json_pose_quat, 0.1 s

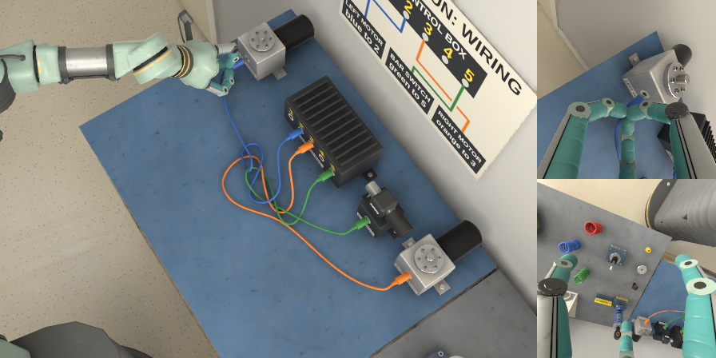R 450 -285 283, 0 0 -100, 0 100 0, 142, tips 0 -82 147, 71 41 147, -71 41 147. L 615 539 39, 64 13 -76, 74 14 66, 1, tips 0 8 130, 8 -2 133, -9 -3 133. Base. Camera 403 -162 1256, 14 34 -93, 92 -39 0
{"right": {"position": [0.450, -0.285, 0.283], "rotation": [0.001, 0.000, -1.000, 0.000], "gripper": 0.142, "thumb": [0.000, -0.082, 0.147], "index": [0.071, 0.041, 0.147], "middle": [-0.071, 0.041, 0.147]}, "left": {"position": [0.615, 0.539, 0.039], "rotation": [0.221, 0.597, 0.722, 0.271], "gripper": 0.001, "thumb": [0.000, 0.008, 0.130], "index": [0.008, -0.002, 0.133], "middle": [-0.009, -0.003, 0.133]}, "base": [0.000, 0.000, 0.000]}

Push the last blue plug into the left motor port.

{"right": {"rotation": [0.000, 0.000, -1.000, -0.001]}, "left": {"position": [0.622, 0.540, 0.039], "gripper": 0.000, "thumb": [0.000, 0.005, 0.128], "index": [-0.003, 0.002, 0.125], "middle": [0.002, 0.001, 0.125]}}
